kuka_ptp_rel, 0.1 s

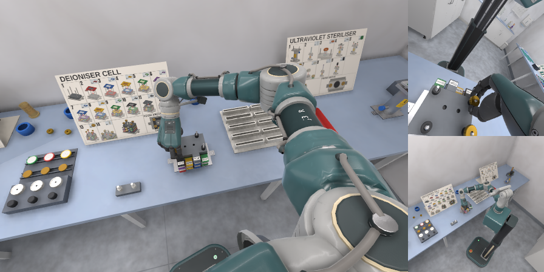R joints 73 36 -94 80 113 -86 -112, 468 -108 129, 1 -1 -100, -89 46 -1, 17, tips 15 29 125, 24 61 126, 6 61 125, -10 41 57, -22 41 51. Torso joints 803. Base. Head -27 55. Camera 119 -36 714, 51 -26 -82, -45 -89 0

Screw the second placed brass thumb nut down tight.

PTP_REL {A1 -0.03, A2 0.05, A3 0.04, A4 0.01, A5 0.07, A6 0.08, A7 0.17}
GRIP(1.8)
SET_thumb({thumb_x 0.5, thumb_y 4.0, thumb_z -1.5})
SET_index({index_x -0.3, index_y -2.0, index_z -1.0})
SET_middle({middle_x 0.0, middle_y -1.7, middle_z -1.0})
